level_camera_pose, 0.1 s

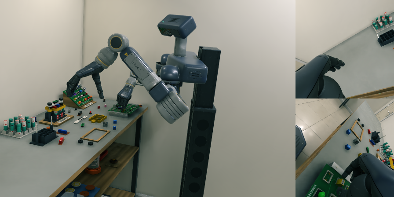R -102 601 1939, -17 98 5, -27 0 -96, 13, tips 14 27 124, 15 67 126, 6 44 74, -10 40 66, -22 39 60. L -207 320 1172, 0 100 0, 100 0 -5, 96, tips 15 12 123, 21 -106 124, 4 -106 125, -13 -107 122, -28 -104 102. Base. Camera 650, 2 26 97, 100 -9 0
R474650735483598505473500404013t500500500i500500500m500500500r500500500l500500500 L448580543500600500600500495096t500500500i500500500m500500500r500500500l500500500 B500500500

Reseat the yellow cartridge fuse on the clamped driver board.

R474650735483598505473500404008t501504501i501494500r500500499
